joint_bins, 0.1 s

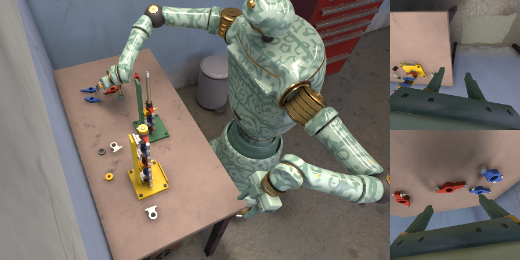R joints 103 39 -112 83 94 -112 166, 613 -387 60, 13 -65 -75, 98 19 1, 108. L joints 139 108 -115 138 109 -95 49, 403 402 175, 41 -9 -91, 21 98 0, 48. Torso joints 194. Base. Camera 759 621 1018, -32 -51 -80, -90 44 8

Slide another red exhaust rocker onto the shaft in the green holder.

124 128 128 125 123 133 125 251 128 128 128 128 128 128 128 111 128 128 128 128
